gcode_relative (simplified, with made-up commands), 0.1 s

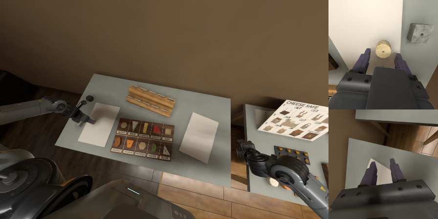R 408 -373 214, 49 -17 -86, -77 -54 -34, 36. L 215 631 66, 0 0 -100, 13 99 0, 66. Base. Head 22 69. Camera 212 21 865, 34 13 -93, 37 -93 0

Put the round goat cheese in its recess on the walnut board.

T2 G91 G1 X0.0 Y0.9 Z0.0
